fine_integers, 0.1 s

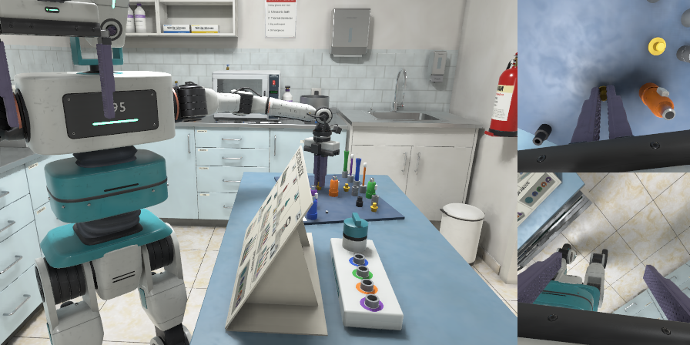R 345 -140 405, 0 0 -100, 0 -100 0, 128. L 97 750 38, 0 0 -100, 99 14 0, 11. Base. Camera 1002 -264 495, -75 59 -30, 62 79 1
34467,-14036,40480,-31416,-3,-1,12800,9663,74963,3763,-20643,-23682,-89,1063,0,0,0

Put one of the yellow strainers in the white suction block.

34469,-14038,40481,-31416,-2,-1,12800,9662,74962,5064,-20645,-23678,-104,0,-6,0,1
